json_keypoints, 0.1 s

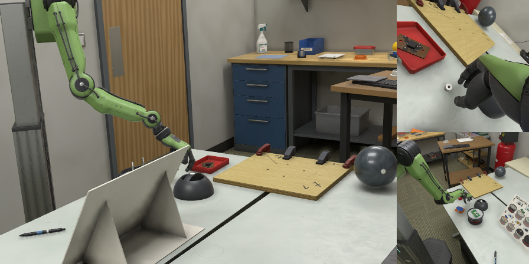R 465 -363 792, 0 -1 -100, 89 -45 0, 29, tips 15 25 124, 24 69 125, 6 69 125, -10 40 66. Base. Camera 133 -2298 1446, 20 95 -25, 97 -22 -5
{"arm": {"points": [465.4, -361.7, 911.7, 443.4, -351.6, 791.6, 486.9, -373.4, 791.7], "thumb": [15.2, 25.2, 124.5], "index": [24.1, 68.6, 125.4], "middle": [6.3, 69.1, 125.0], "ring": [-10.0, 40.3, 66.1]}, "base": [0.0, 0.0, 0.000]}

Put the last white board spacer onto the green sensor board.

{"arm": {"points": [485.0, -348.8, 898.4, 462.7, -339.8, 778.4, 507.1, -359.7, 778.5], "thumb": [15.3, 25.1, 124.5], "index": [24.1, 68.7, 125.4], "middle": [6.3, 68.6, 125.0], "ring": [-10.0, 40.3, 66.2]}, "base": [0.0, -0.1, 0.000]}
